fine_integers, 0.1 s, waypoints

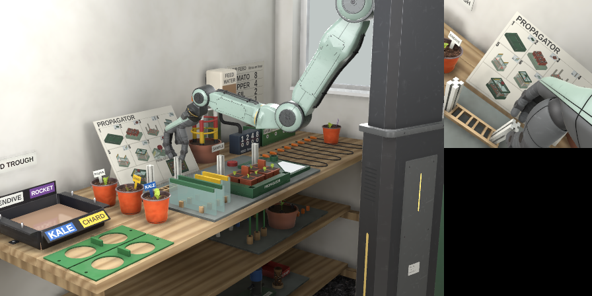R 667 316 138, 0 0 -100, 94 35 0, 28, tips 20 33 149, 31 79 150, 8 80 150, -13 48 80. Camera -1167 1240 684, 83 -51 -25, -52 -85 -1
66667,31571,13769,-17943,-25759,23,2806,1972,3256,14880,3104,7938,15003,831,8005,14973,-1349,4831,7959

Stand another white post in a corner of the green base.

66691,31570,12421,-18071,-25685,-23,1705,1976,3832,14879,3103,7293,15001,830,7338,14970,-1347,4836,7935
